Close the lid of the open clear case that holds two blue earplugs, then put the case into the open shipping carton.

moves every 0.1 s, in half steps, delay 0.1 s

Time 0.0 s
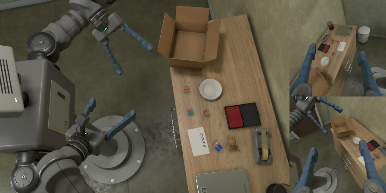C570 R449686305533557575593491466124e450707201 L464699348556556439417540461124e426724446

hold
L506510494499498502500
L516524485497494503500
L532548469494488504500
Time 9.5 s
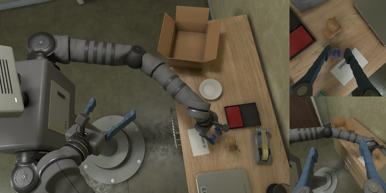C570 R449686305533557575593490466124e450707201 L538801298532590472435500424040e456739374

hold
hold
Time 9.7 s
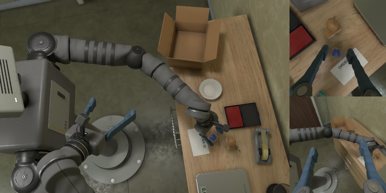C570 R449686305533557575593491466124e450707201 L538801298532591472435500424062e456739374

hold
L501508496494504494496
L502516494490506488500
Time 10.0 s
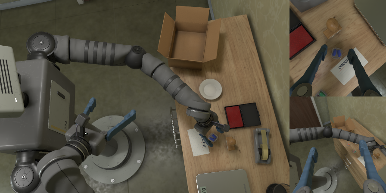C570 R449686305533557575593491466124e450707201 L538801298532591472434500424062e456740374

L504524495490506488500
L501528496493504491500
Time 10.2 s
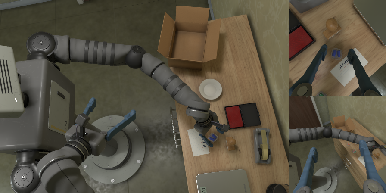C570 R449686305533557575593491466124e450707201 L538802298534589470433500425061e456741375

L501526498496502494500
L500526500
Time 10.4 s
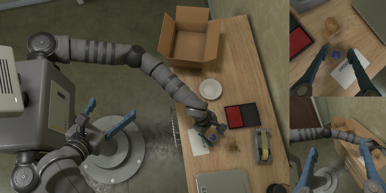C570 R449686305533557575593491466124e450707201 L538805297536587467432500426058e455745377

L500518500
hold
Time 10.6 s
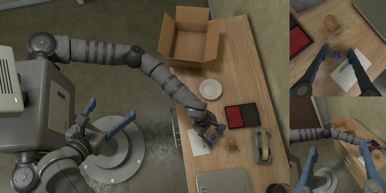C570 R449686305533557575593491466124e450707201 L538806297537587466432500427058e454745377

hold
L500502500500500500460
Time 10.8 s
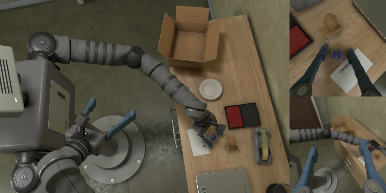C570 R449686305533557575593491466124e450707201 L538807297537587466432500427058e454746377

L500500500500500500460
L500500500500500500460
hold
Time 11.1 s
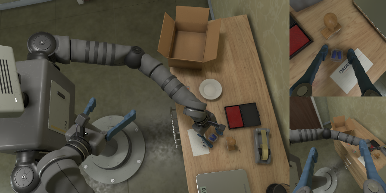C570 R449686305533557575593491466124e450707201 L538808297537587466432500427058e454746377

hold
L500500500500500500460
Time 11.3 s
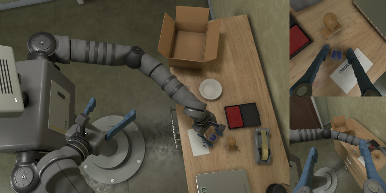C570 R449686305533557575593491466124e450707201 L538808297537587466432500427035e454746377

L500500500500500500490
L500500500500500500490
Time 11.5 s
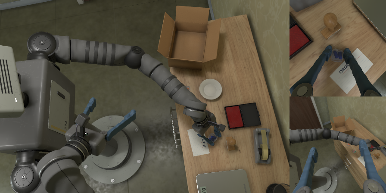C570 R449686305533557575593491466124e450707201 L538808297537587466432500427035e454746377

L500498500500500500490
L497484501
L494466504
L490444509
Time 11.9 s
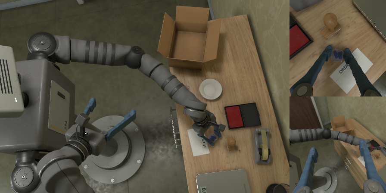C570 R449686305533557575593491466124e450707201 L538807297537586466432500427035e454745378

L487430512
L489428513
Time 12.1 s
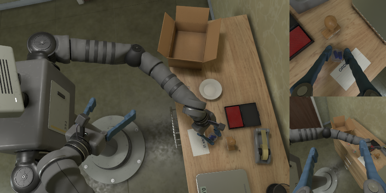C570 R449686305533557575593491466124e450707201 L537802298537586466432500426035e455743381

L490440511
L493462508
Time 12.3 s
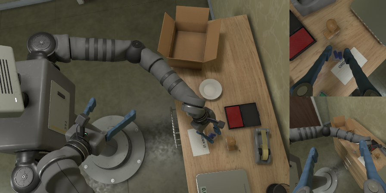C570 R449686305533557575593491466124e450707201 L536796299537586466432500426035e456740384

hold
hold
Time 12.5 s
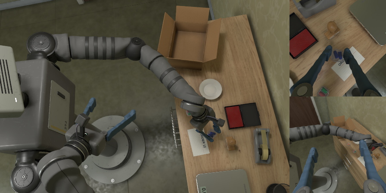C570 R449686305533557575593491466124e450707201 L536793300537586466432500427035e456739384

hold
hold
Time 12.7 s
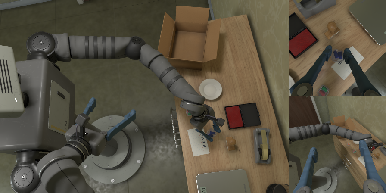C570 R449686305533557575593491466124e450707201 L535793300537587466432500427035e456739385

L496486516500498500500
L494468534500494500500
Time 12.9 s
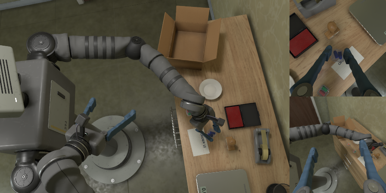C570 R449686305533557575593491466124e450707201 L535793300537587466432500427035e456739385

L488444562500488500500
L485424582500484500500
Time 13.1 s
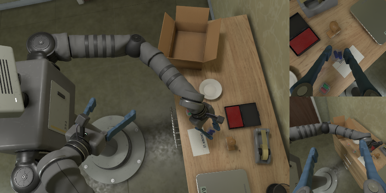C570 R449686305533557575593491466124e450707201 L535790303538586467434500425035e456738387

L479412599499480502500e488462591
L478402607499480502500e486456593
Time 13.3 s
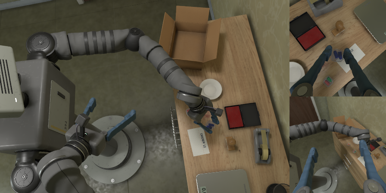C570 R449686305533557575593491466124e450707201 L534784310540586469437501422035e456736393

L477400611501478503500
L478400613501478503500
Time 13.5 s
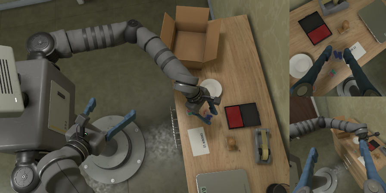C570 R449686305533557575593491466124e450707201 L531774320542586471443500418035e454731404

L476406619501478503500
L474416625499480502500
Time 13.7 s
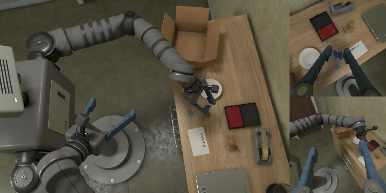C570 R449686305533557575593491466124e450707201 L530766329543586474448500414035e452726411

L471436634501482503500
L469452640501484503500
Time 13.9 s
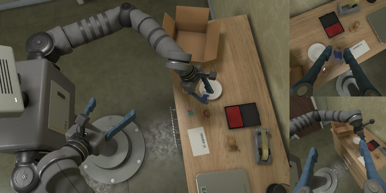C570 R449686305533557575593491466124e450707201 L528760340545586476453500412035e448723419

L469472646501484503500
L470486649500486500500
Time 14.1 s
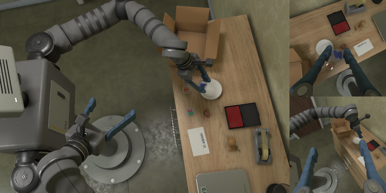C570 R449686305533557575593491466124e450707201 L525757351545586478457500410035e444721427

L469496650500488500500
L469500650500488500500
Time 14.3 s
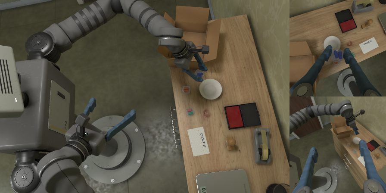C570 R449686305533557575593491466124e450707201 L523757363546586480460500408035e437721435

L467500650500488500500
L467502650501488503500
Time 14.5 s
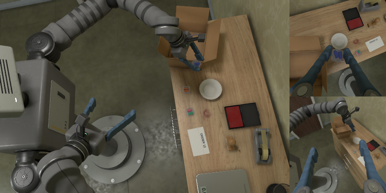C570 R449686305533557575593491466124e450707201 L521756372547586481462500407035e434721439

L470504649501488503500
L471510645499488502500
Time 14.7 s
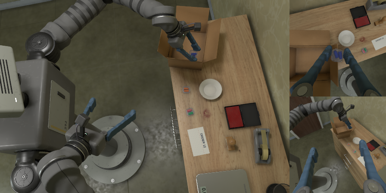C570 R449686305533557575593491466124e450707201 L518757384547586482465500406035e427721446

L479540630500488500500
L490572611500490500500
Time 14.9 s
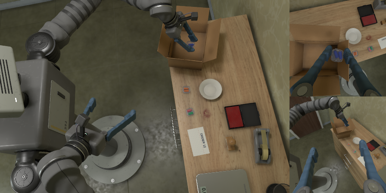C570 R449686305533557575593491466124e450707201 L516758398547587484469499405035e417721453

L503606573502492501500
L515628540502492501500
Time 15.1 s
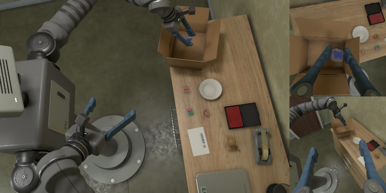C570 R449686305533557575593491466124e450707201 L516766406548587485471499404035e413724455

L523642513
L525646501501494498500
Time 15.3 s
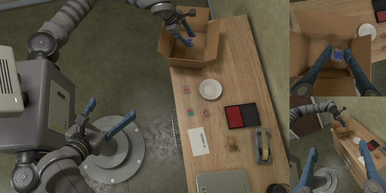C570 R449686305533557575593490466124e450707201 L518777407547587487473500404035e413728454

L525640494
L523628495501496498500
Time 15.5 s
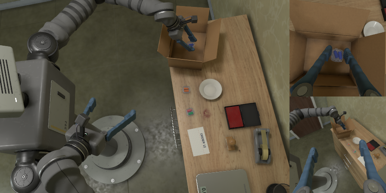C570 R449686305533557575593490466124e450707201 L520788407548587487474500403035e413733453

L519604494
L515580495
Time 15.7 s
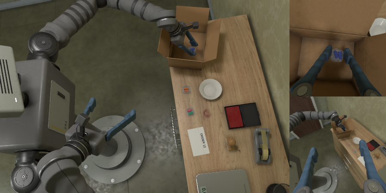C570 R449686305533557575593490466124e450707201 L521796407548587487475500403035e414735452

L512558496
L510544497500500500521
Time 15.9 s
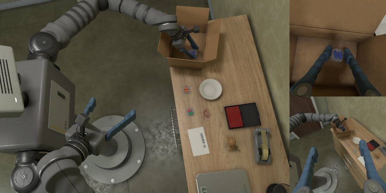C570 R449686305533557575593490466124e450707201 L522802407548587488475500403035e415738450

L507528498
hold
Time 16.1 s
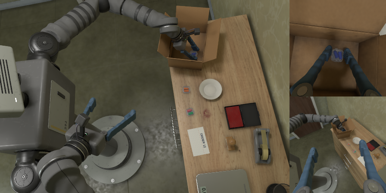C570 R449686305533557575593490466124e450707201 L523806406548587488475500403042e416741448

hold
hold
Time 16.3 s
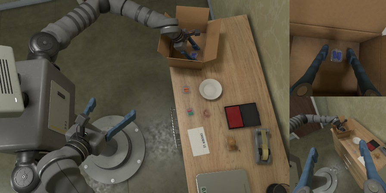C570 R449686305533557575593490466124e450707201 L523807406548587488475500403056e416741448

hold
L497484501
L493464502
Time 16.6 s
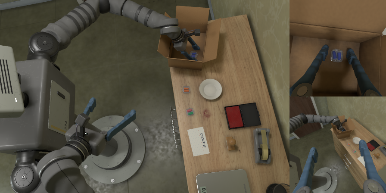C570 R449686305533557575593491466124e450707201 L523807406548587488475500403056e416741448

L489440502501500498503
L484424503500500500507
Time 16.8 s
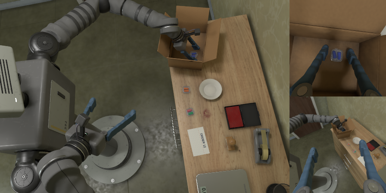C570 R449686305533557575593491466124e450707201 L523805406548587488475500403056e416740449

L479406505
L474388508500500500510
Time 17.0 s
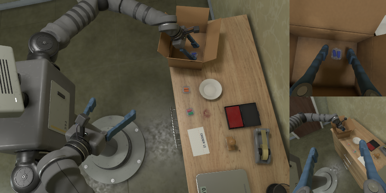C570 R449686305533557575593491466124e450707201 L522799407549587488475500403058e415738450

L468378507
L465374509500500500506
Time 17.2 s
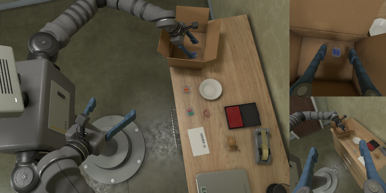C570 R449686305533557575593491466124e450707201 L519788407549586488475500403068e412732453

L465372509
L466372507499500502504
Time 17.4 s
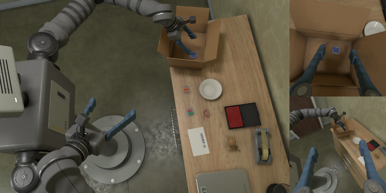C570 R449686305533557575593491466124e450707201 L517778408549586488476501403074e410728455

L468376507
L470386506
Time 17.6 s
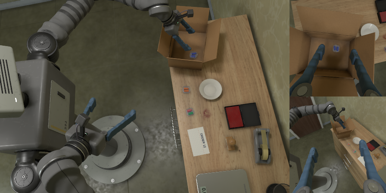C570 R449686305533557575593491466124e450707201 L514768409549586488476500403078e409724457

L476406508
L482430504
